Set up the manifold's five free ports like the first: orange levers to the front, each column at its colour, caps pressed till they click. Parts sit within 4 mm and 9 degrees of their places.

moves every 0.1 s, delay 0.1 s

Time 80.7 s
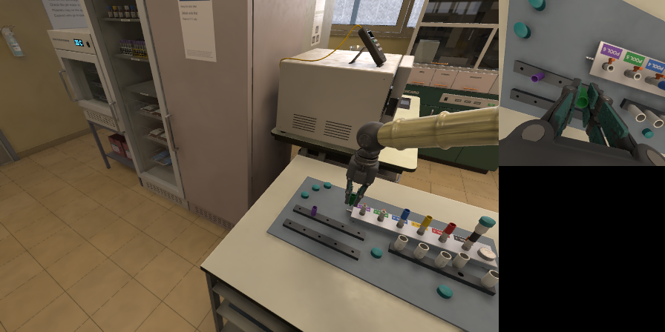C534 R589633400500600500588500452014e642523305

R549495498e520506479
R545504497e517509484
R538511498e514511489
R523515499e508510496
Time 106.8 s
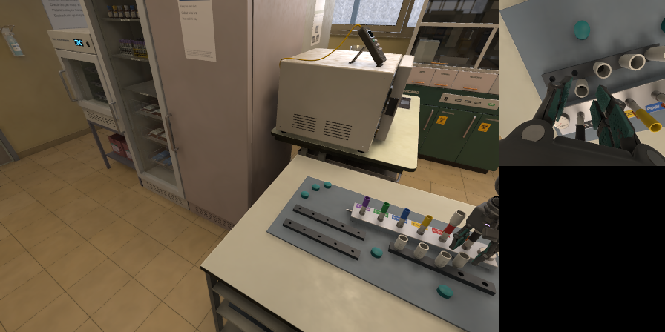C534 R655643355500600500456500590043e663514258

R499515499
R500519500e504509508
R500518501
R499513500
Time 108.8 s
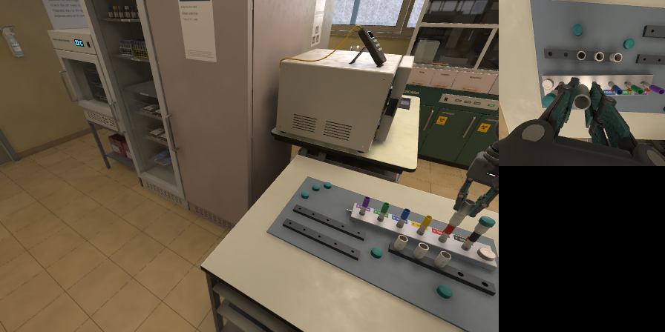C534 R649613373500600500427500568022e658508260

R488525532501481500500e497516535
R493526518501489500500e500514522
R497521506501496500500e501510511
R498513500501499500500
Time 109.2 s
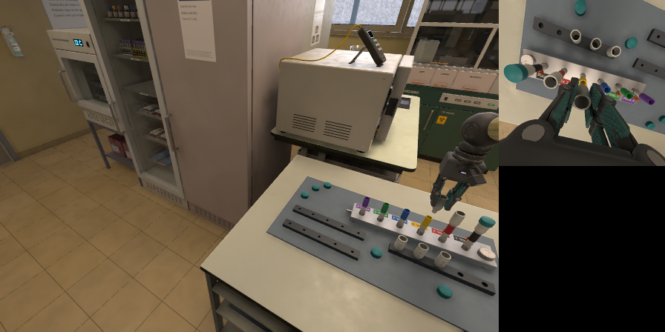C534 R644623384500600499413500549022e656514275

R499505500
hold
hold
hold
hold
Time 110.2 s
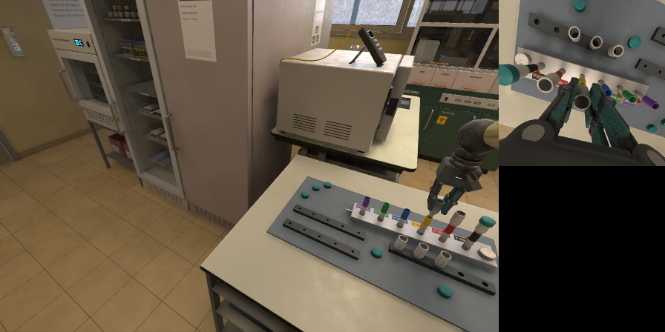C534 R644626384500600500413500549022e656515276

R499509500
R499508500
R500508500
R500509499
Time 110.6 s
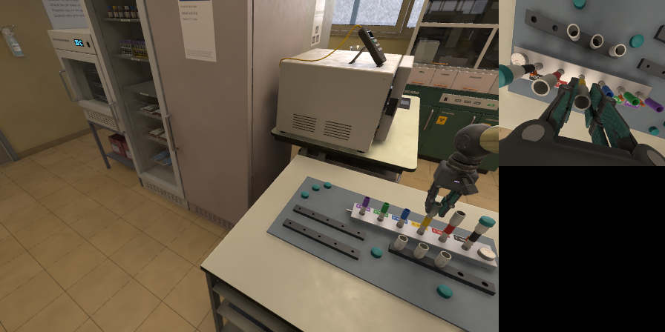C534 R644629384500600500413500549022e656516278

R500508499500500500500
R500508499
R500508500
R500508500
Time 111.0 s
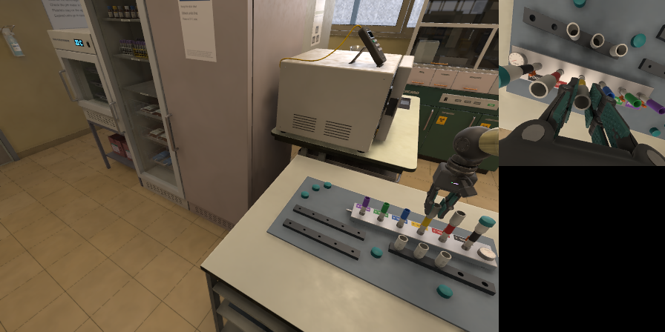C534 R644630384500600501413500549022e656516278

R500508500
R500509499
hold
hold
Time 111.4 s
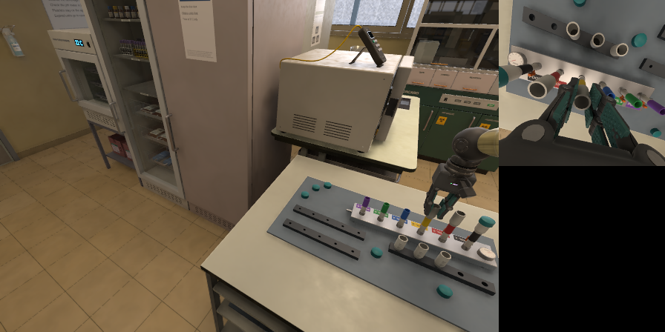C534 R644631384501600501413500549022e656516279

hold
R501508499
R501506499500500500513
R500504499
R500503500499500501518
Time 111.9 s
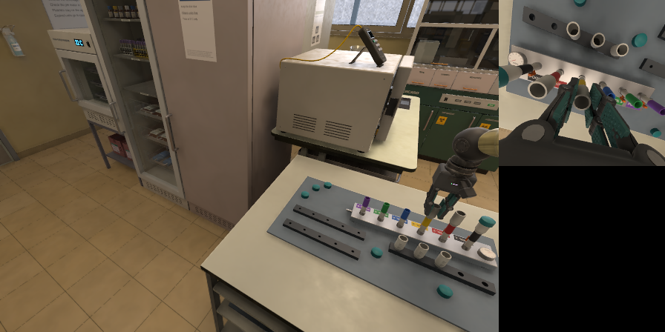C534 R644632384501600501413500549035e656516278

hold
R499496500500500500500
R499486499
R499475498
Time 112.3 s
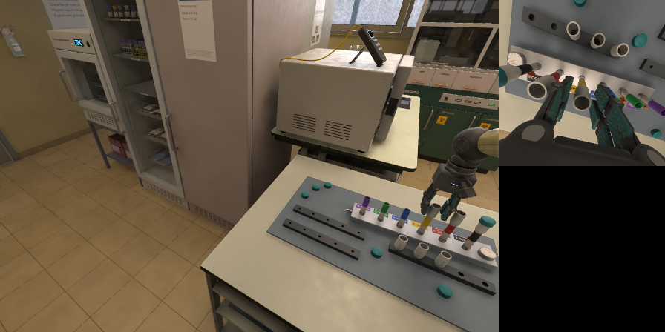C534 R644631384500600500413500549040e656516278

R499463494e500487483
R498460486500500499504e502486476
R498473473e506489468
R497494461e511496464
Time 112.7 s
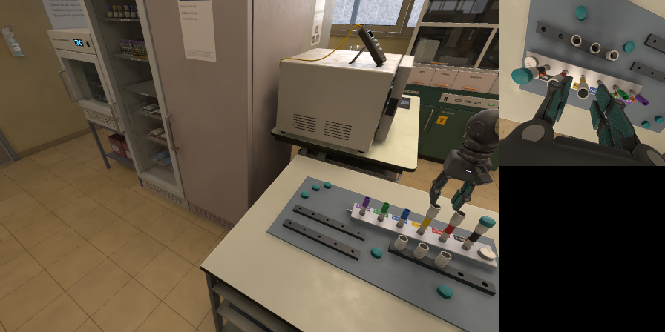C534 R644616380501600501413500549044e656511271

R497513459e513503468
R497527462
R497536468
R497539474e510512492
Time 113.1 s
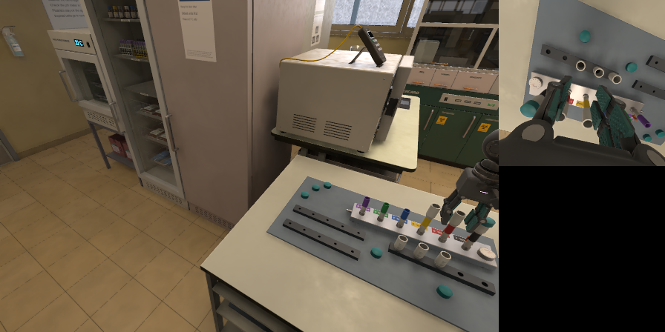C534 R643623363501600501413500549044e661511257

R498538482e509514499
R499535489e506512505
R499527495
R499518498
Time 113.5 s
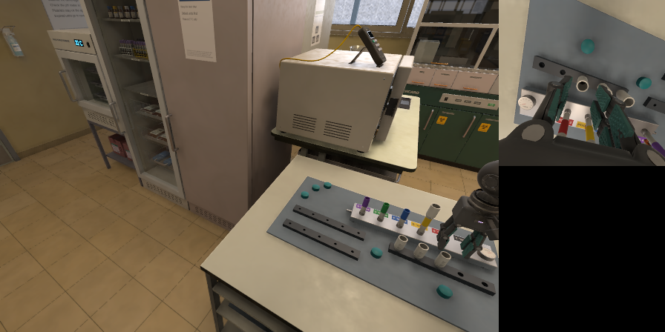C534 R642639356501600500413500549044e664516256

R499509499
R499504500
hold
hold
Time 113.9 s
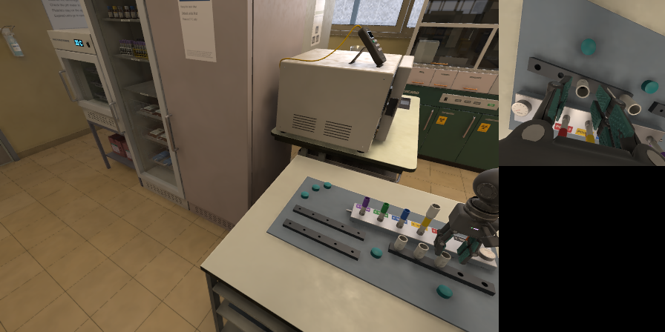C534 R642643355501600500413500549044e665518258

hold
hold
R499507500500500501500
R498515501
R499519501e502509509
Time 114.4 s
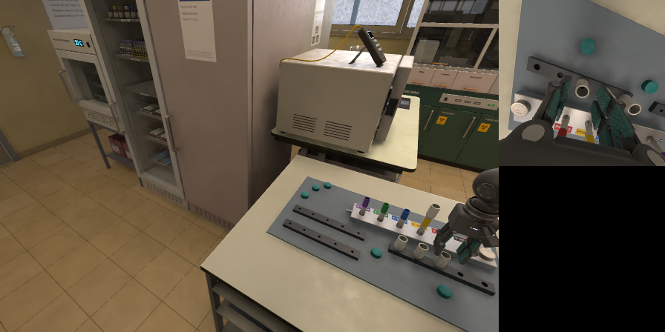C534 R642645356500600500413500549044e665518259

R499519501e502510509
R499513500
R500507499500500500500
R500502500
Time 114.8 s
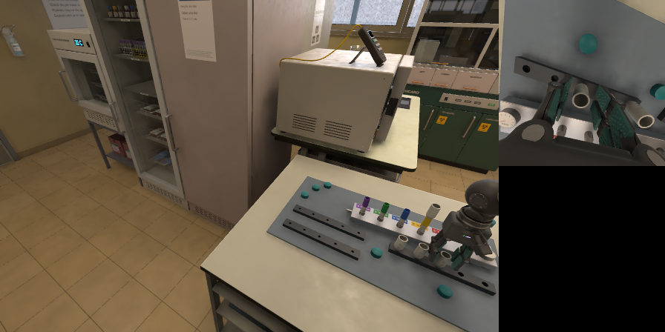C534 R642652356500600500413500549044e665521263

hold
hold
R499499500500500500469
hold
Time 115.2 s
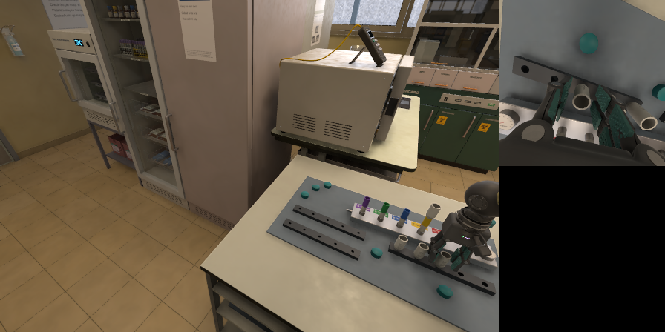C534 R642653356500600500413500549044e665522263

hold
hold
hold
hold
